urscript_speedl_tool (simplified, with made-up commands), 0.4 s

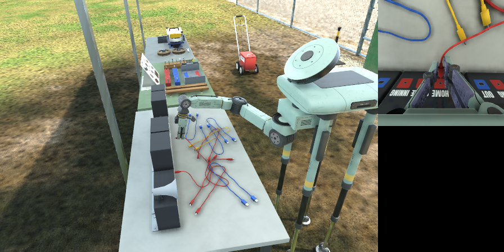R -122 925 1362, -18 98 -2, 14 0 -99, 12. Base. Camera 1808, -4 53 85, 100 7 0

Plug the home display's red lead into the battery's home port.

speedl(in_tool([-0.022, -0.002, 0.004, 0.00, 0.00, 0.00]), a=5)
rq_move(255)
set_base([0.000, 0.000, 0.000])
